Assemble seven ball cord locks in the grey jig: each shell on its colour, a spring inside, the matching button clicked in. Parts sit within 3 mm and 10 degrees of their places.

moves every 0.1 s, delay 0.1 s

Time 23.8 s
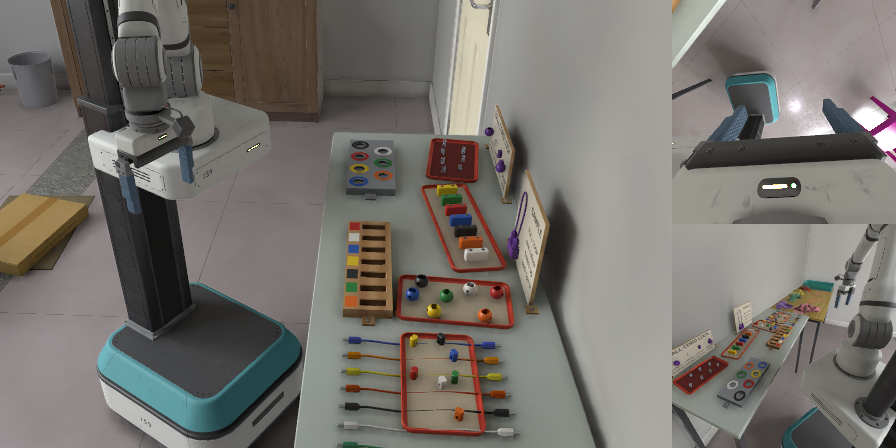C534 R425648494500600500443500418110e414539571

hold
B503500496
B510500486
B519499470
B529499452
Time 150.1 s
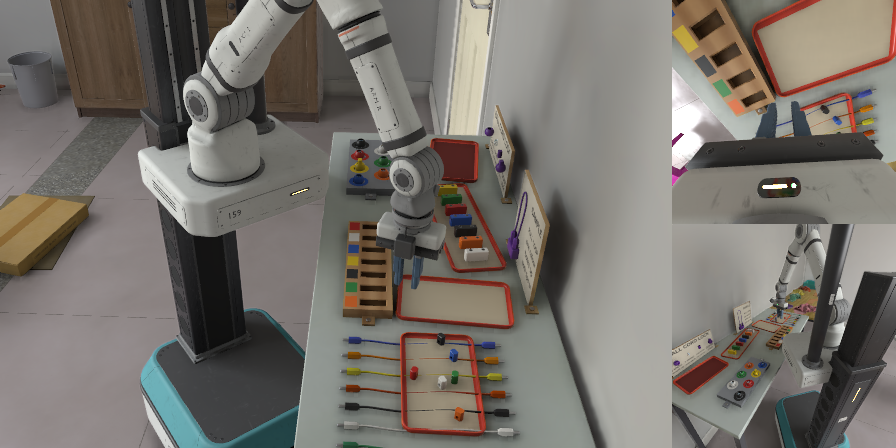C534 R531691484500600500592500461020e489560519

R501502442499504500500
R501505444499504500500
R501513449499504500500
R500520457500504500500
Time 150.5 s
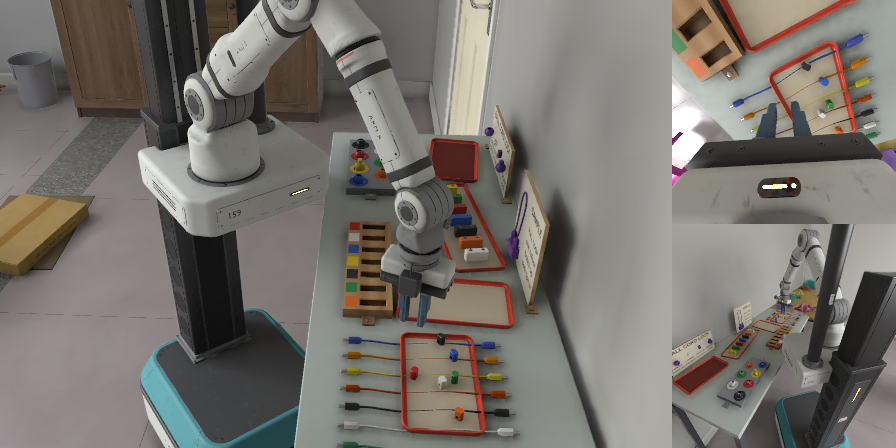C534 R532693460500600500590500456020e489570507

R500524475500503500500
R500522491499502500500
R500513500
hold
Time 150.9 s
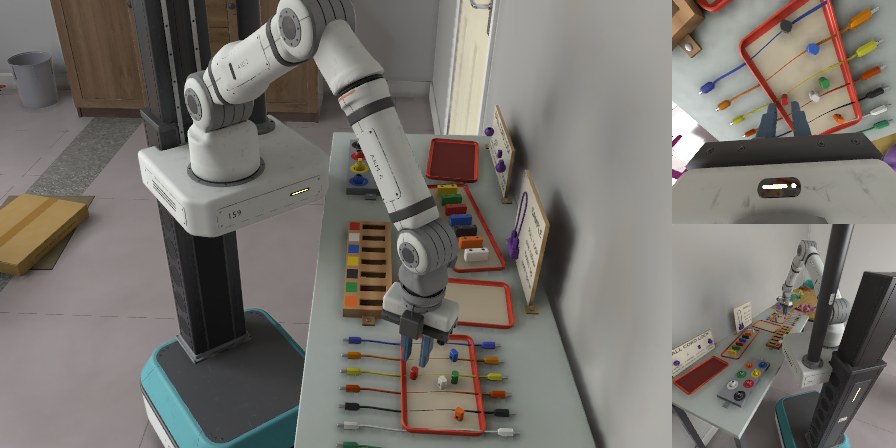C534 R532702451500600500588500452020e491578501

hold
hold
R501505500500501500500
R501510500500502500500
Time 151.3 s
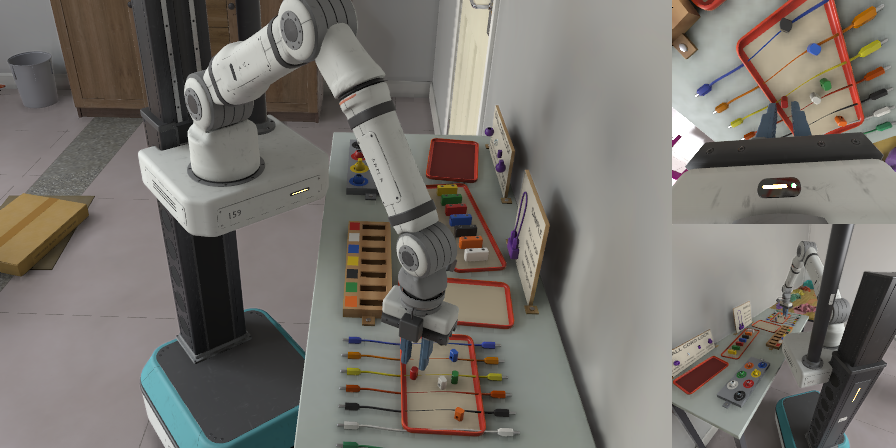C534 R532703451500600500588500452020e492578501

R500512500
R500510500
R500506500
R500503500
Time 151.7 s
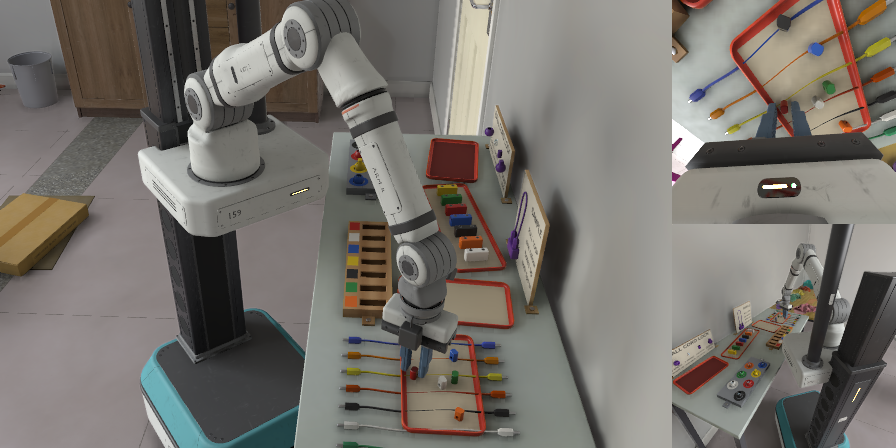C534 R532707451500600500587500451020e493581499

R500500500
R500500500500500500480
hold
R500500500
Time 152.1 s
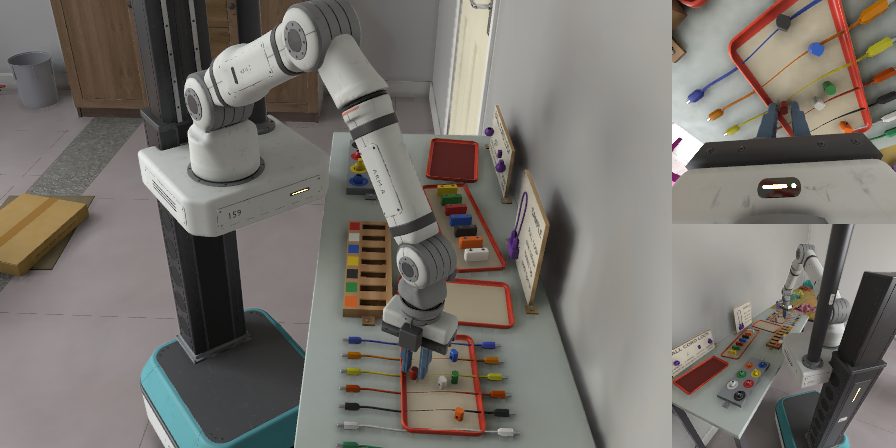C534 R532707451500600500587500451010e493581499

hold
hold
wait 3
R500489500
R500478502
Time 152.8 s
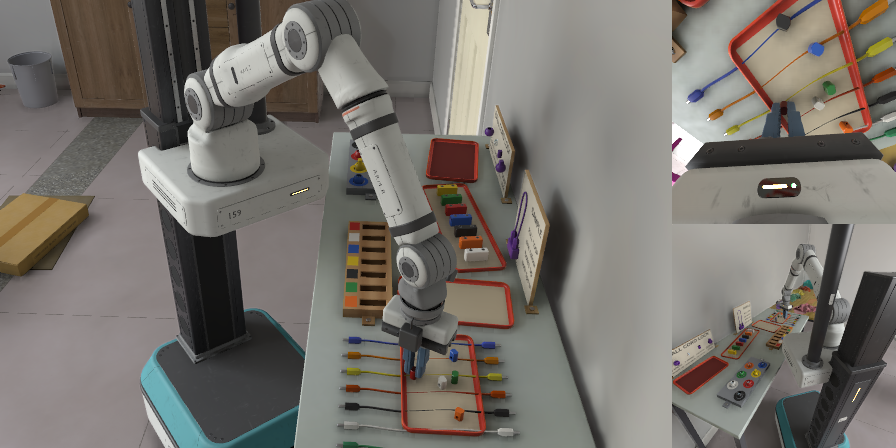C534 R532707451500600500587500451009e492580500

R500466513500498500500
R499464527500497500500
R499472543500496500500
R499485553501496500500
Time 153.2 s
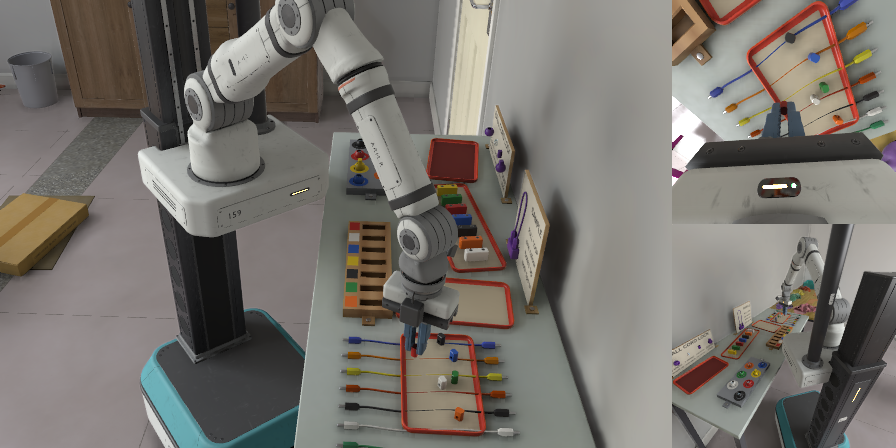C534 R532693458500600499588500453009e489568509

R499495558501496500500
R499499559501496500500
R498500560500496500500
R499500559500496500500
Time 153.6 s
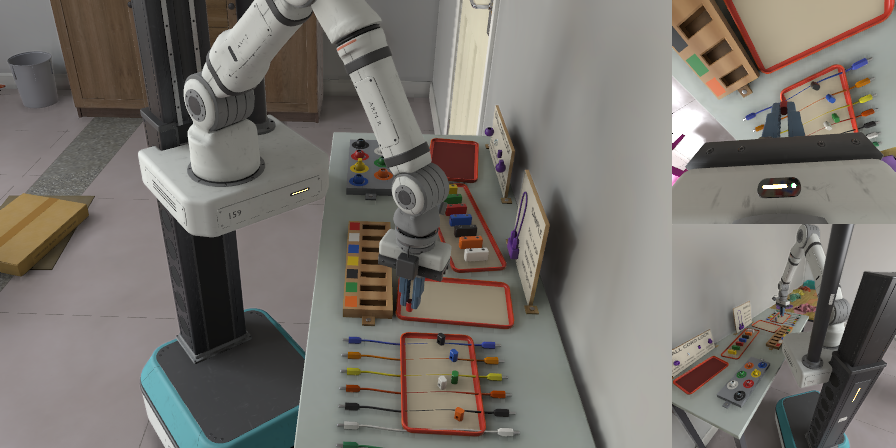C534 R531691482500600500591500458009e489559521

R499500559501496500500
R498500559501496500500
R498499559500496500500
R498499559500496500500
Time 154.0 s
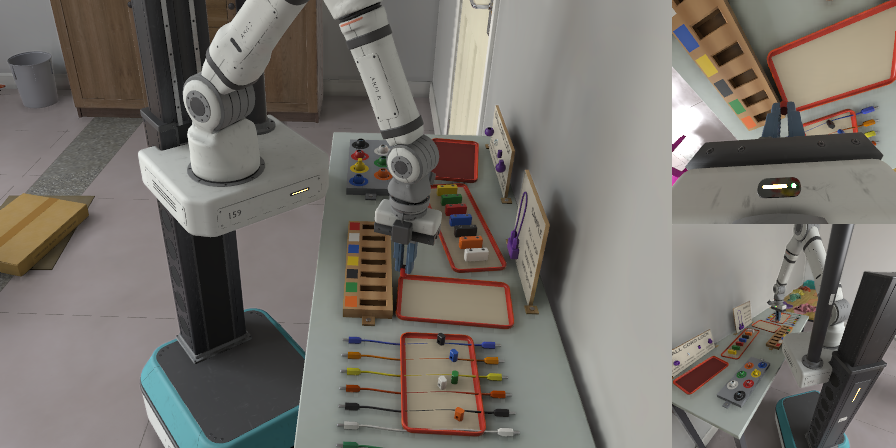C534 R530692507500600500593500464009e490553534

R498500559501496500500
R498500559501496500500
R498500559501496500500
R497499559501496500500
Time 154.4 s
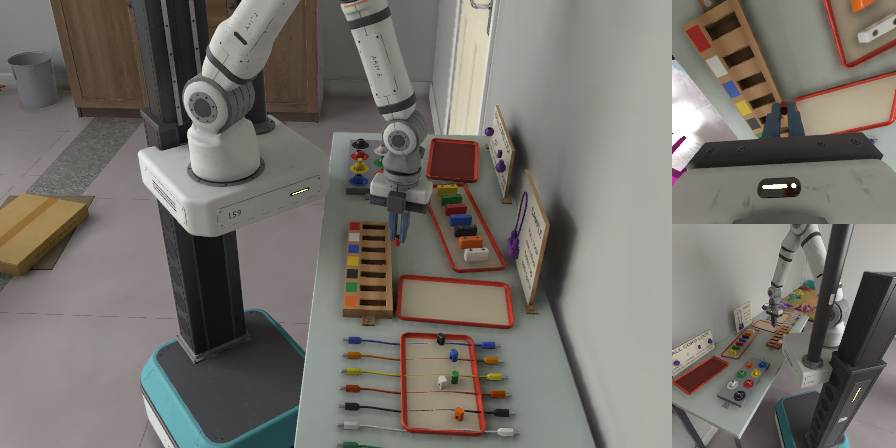C534 R529692528500600499595500468009e491550544

R497500559501496500500
R497500559500496500500
R497500560500496500500
R497500560501497500500
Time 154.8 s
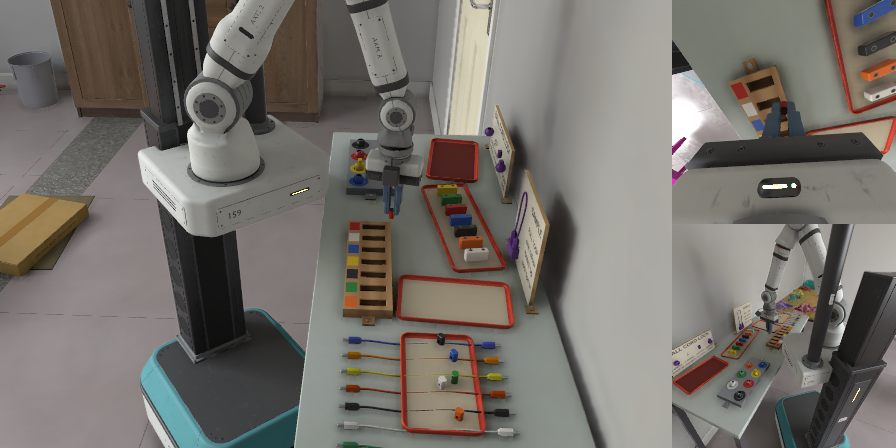C534 R527691556500600499597500475009e491548562

R496500559501497500500
R496500559501496500500
R496500560501496500500
R495500560501496500500
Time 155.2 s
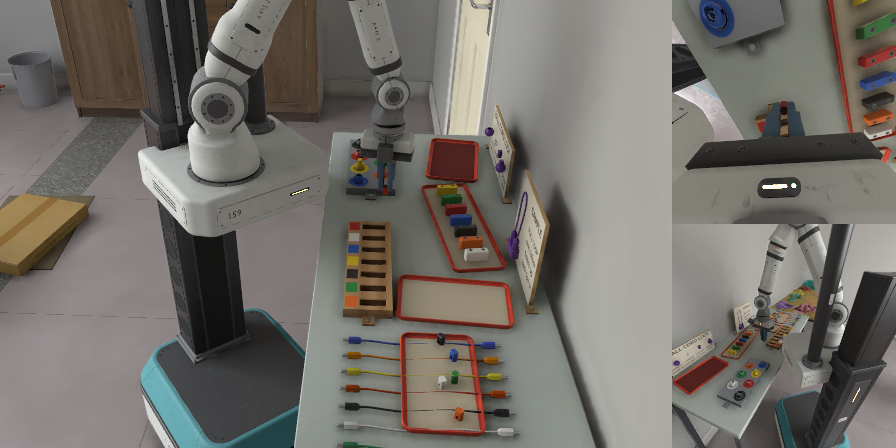C534 R525691577500600499598500479009e490548572

R494500560501496500500
R492500559501496500500
R490500559500496500500
R489500559500496500500
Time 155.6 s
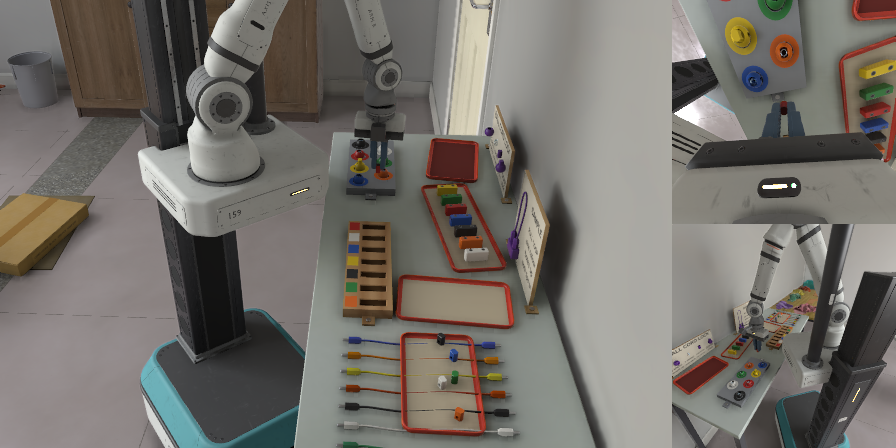C534 R522691601500600500599499485009e488549586

R488500559501496500500
R487500558501496501500
R488503557501497501500
R489507553501497500500
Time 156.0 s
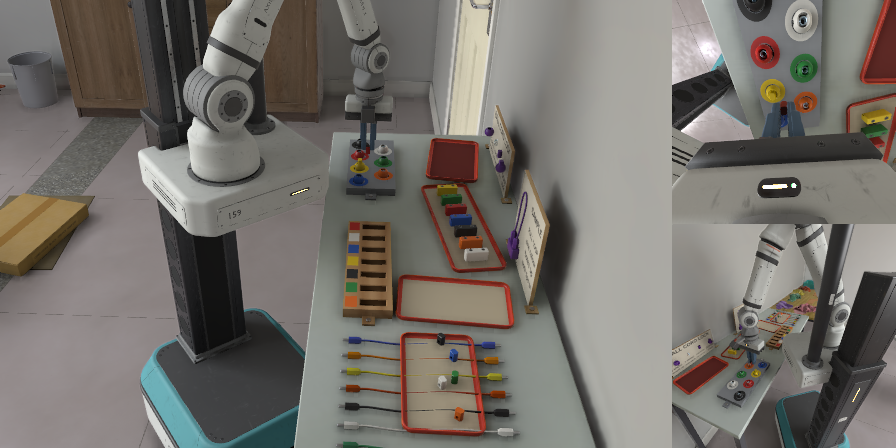C534 R515691628500600499600500491009e483552603

R493513535501497500500
R497517516
R500513504
hold
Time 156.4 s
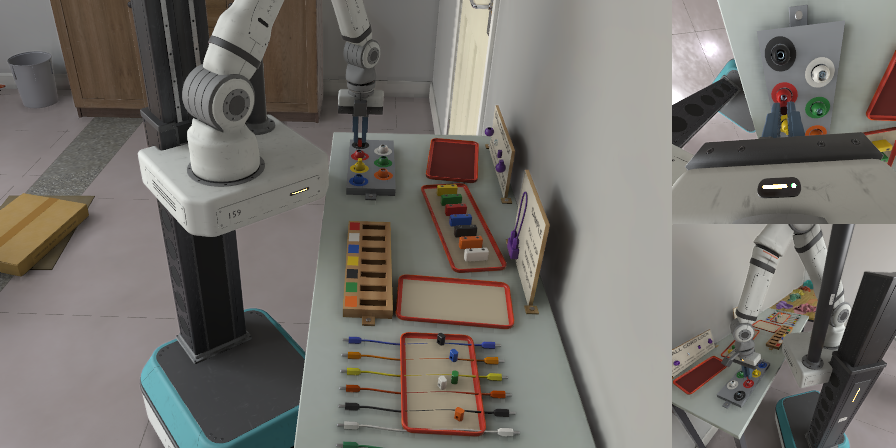C534 R512696640500600500600500494009e483556610

hold
hold
hold
hold
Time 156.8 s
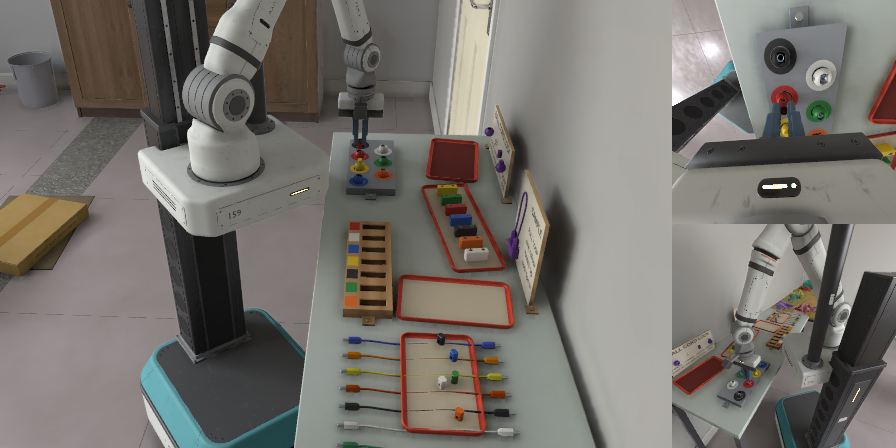C534 R513697640500600500600500494009e484556611

R500505500
R500510499
R500513500
R500512500
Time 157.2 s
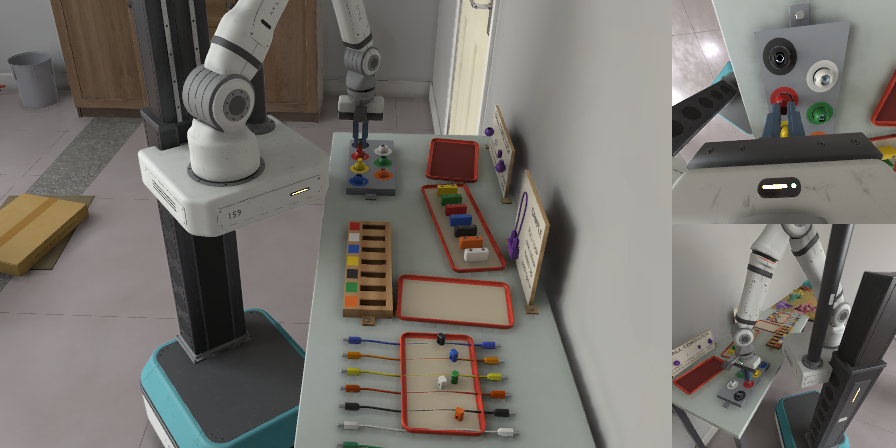C534 R513701640500600500600500494009e486558612

R500512500
R500512499
R500513499
hold
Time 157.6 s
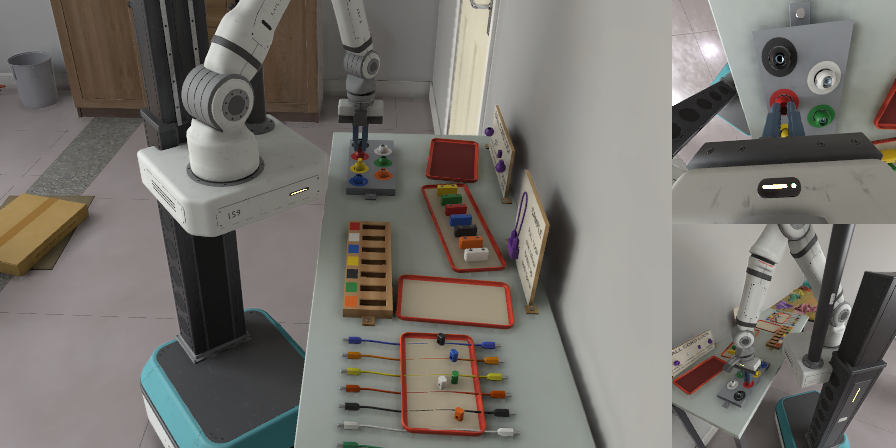C534 R513702640500600501600500494009e487559613

hold
R500506500
R500501500499499500511
hold
R500501500500500500500
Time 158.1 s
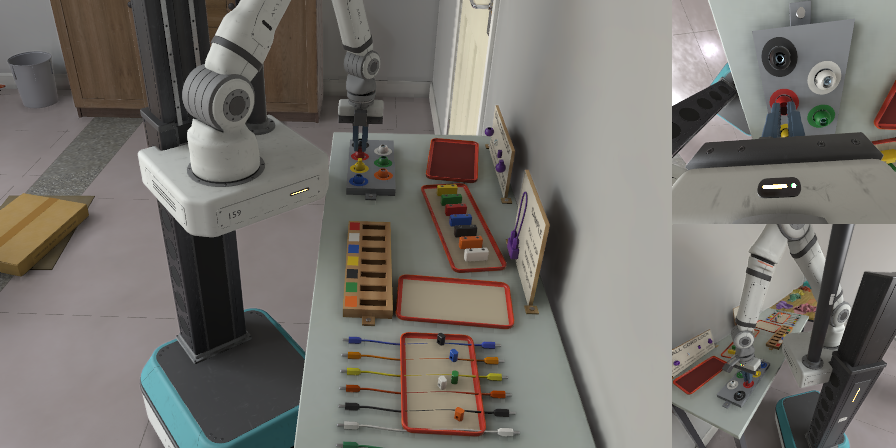C534 R513702640500600500600500495013e486560613

hold
hold
hold
R500489499500503500500
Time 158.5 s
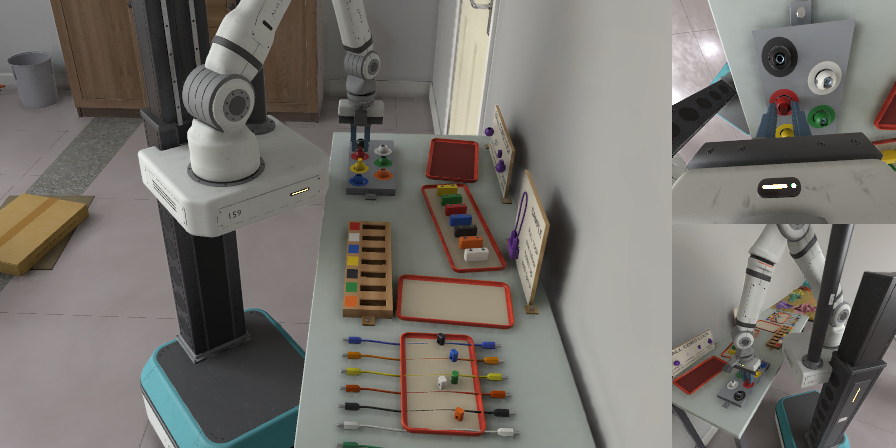C534 R513702640500600500600500495020e486559613

R501479495500506500500
R504474481500512500500
R507477465500517500500
R509485453500520500500
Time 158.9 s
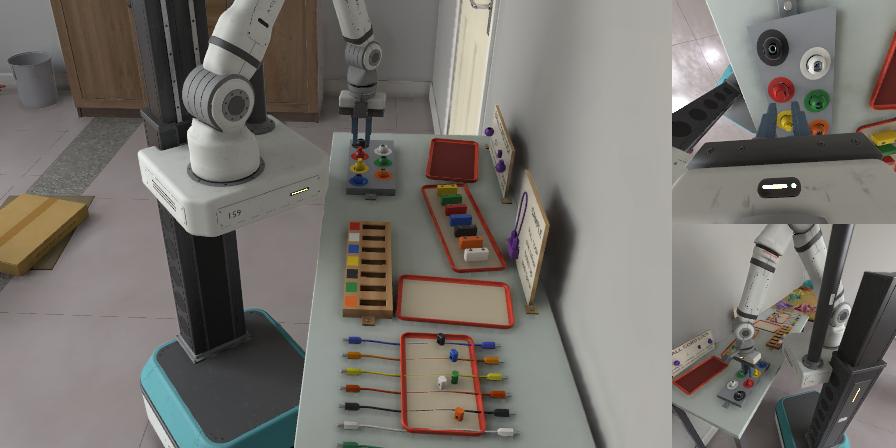C534 R514693633500600500598500479020e483553604

R509494449500520500500
R509499448500520500500
R510500448499520500500
R510500447499520500500
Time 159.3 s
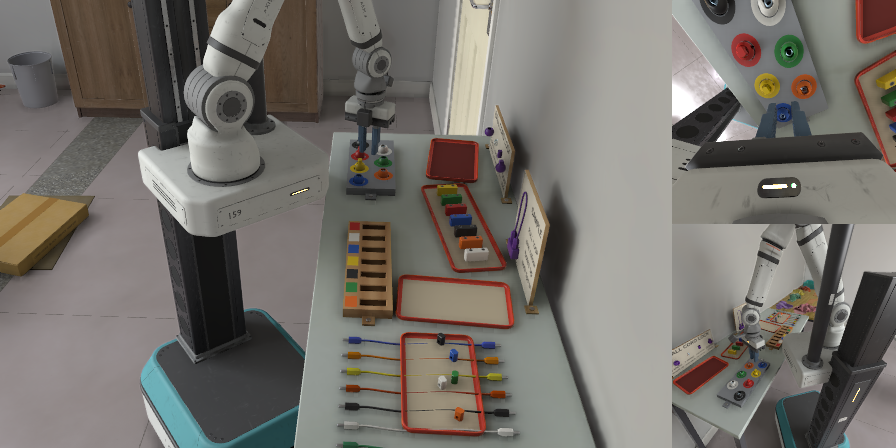C534 R518691612500600501588500452020e485549592

R510500448499520500500
R510501447500520500500
R510500447500520500500
R510500447499520500500
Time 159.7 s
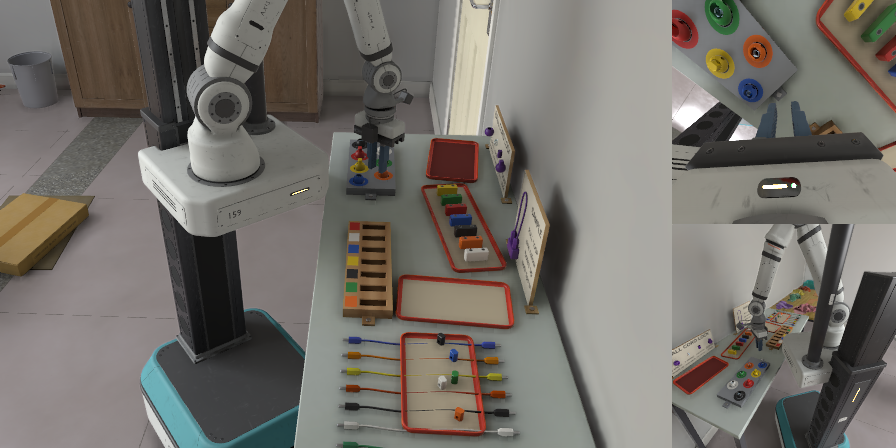C534 R522691590500600501570501429020e489548579

R510500448499520500500
R510500448499520500500
R511500447499520500500
R511500447499521500500
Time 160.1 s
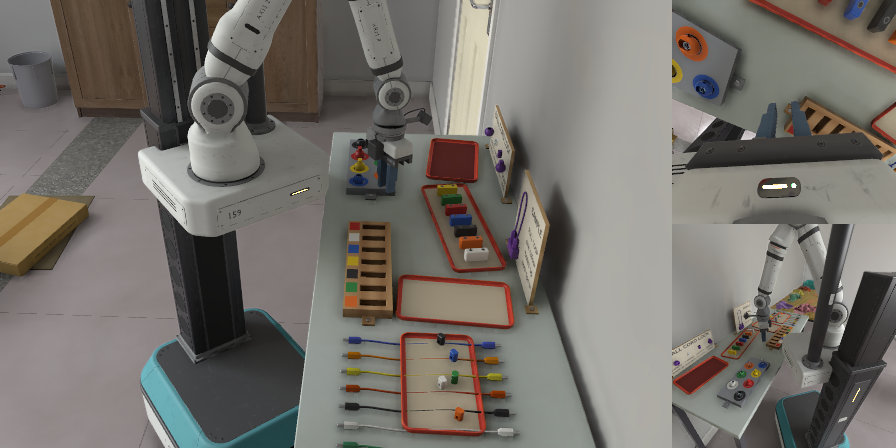C534 R527691568500600501547501412020e491548567

R510501447499521500500
R510501447499520500500
R510500447499520500500
R511500447499520500500
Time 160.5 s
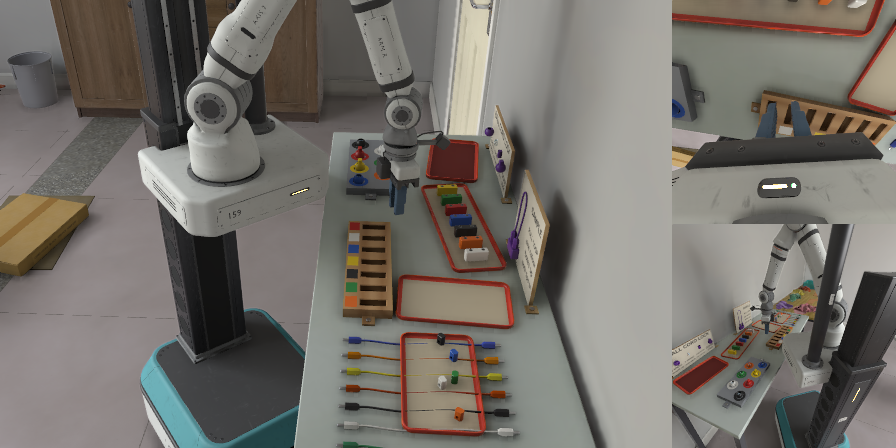C534 R531691547500600500519501402020e492550554

R510500447499520500500
R510501448500520500500
R510500448500520500500
R510500448499520500500
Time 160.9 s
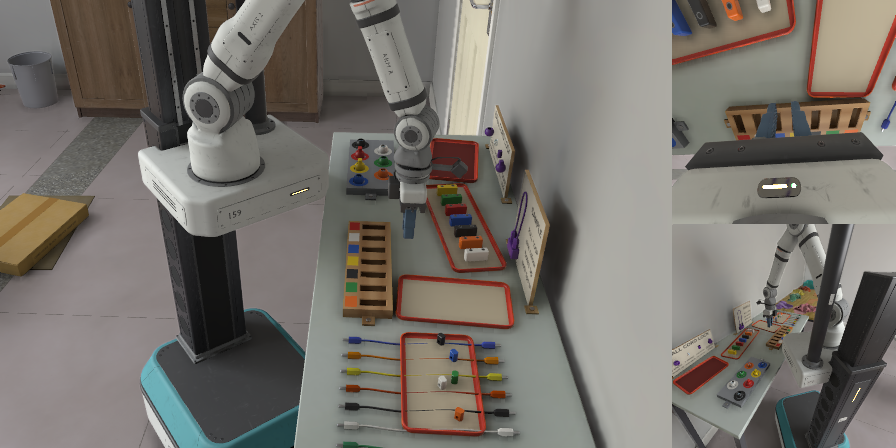C534 R535691525500600501490501401020e494553542

R510500447499520500500
R510501448499520500500
R509501448499520500500
R509501448499520500500
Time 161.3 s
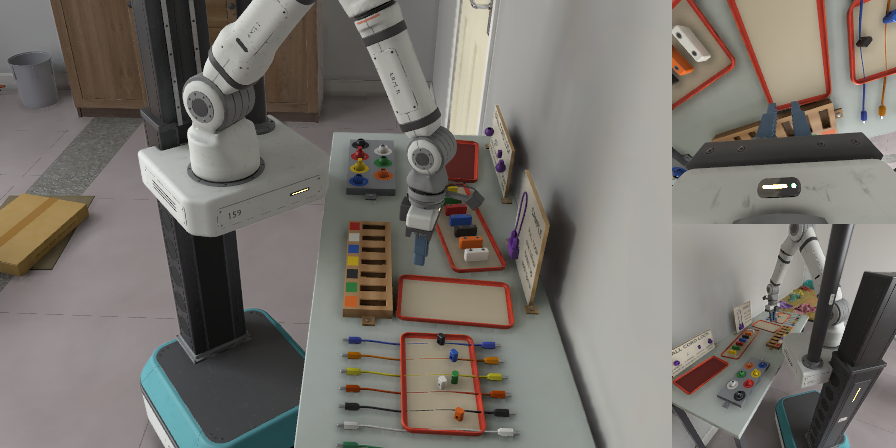C534 R540692504500600500462500408020e495558531

R510500448499520500500
R510502448500520500500
R509506449500520500500
R508514454499520500500
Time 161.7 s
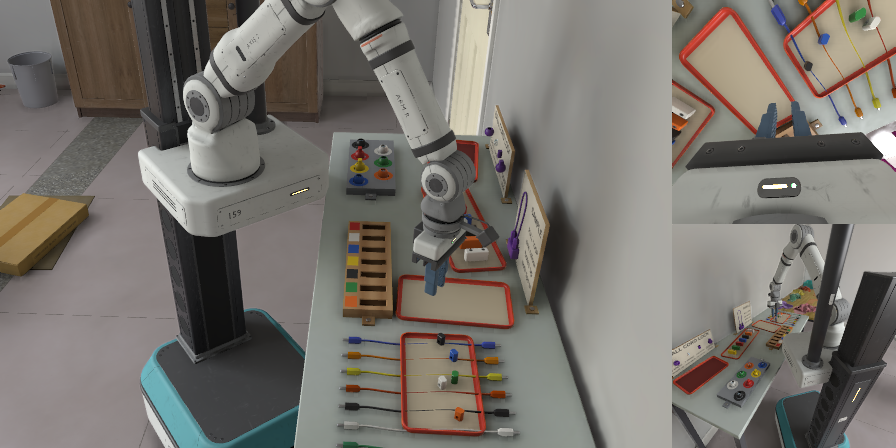C534 R543692485500600501439500420020e496563522

R507522462499519500500
R504525478499515500500
R502523492499511499500
R500513500499506499500
